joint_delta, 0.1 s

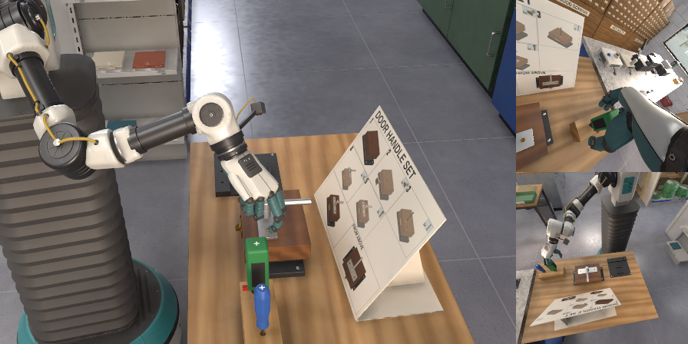R joints 22 59 84 29 -85 48, 443 -653 241, -1 1 -100, 54 -84 -1, 62, tips 15 8 124, 24 85 125, 7 85 126, -10 40 66, -21 39 59. Torso joints 448. Base. Camera 240 -1517 1010, 18 78 -60, 97 -24 -1

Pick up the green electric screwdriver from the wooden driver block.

R555470464426447533499t500501500i500500500m500500500r500500500l500500500 B500500500
